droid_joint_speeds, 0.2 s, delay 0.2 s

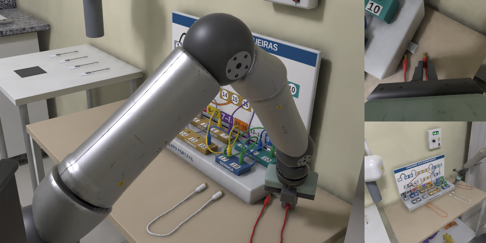R joints 70 40 20 104 10 19 131, 429 -449 17, 40 -12 -91, -29 -96 0, 10. Torso joints 458. Base. Camera -427 -232 639, 90 5 -43, 6 -100 1

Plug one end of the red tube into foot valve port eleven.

[-0.04, -0.27, -0.03, -0.01, -0.07, 0.28, 0.17, 1.00, -0.001, 0.000, 0.000, 0.00]
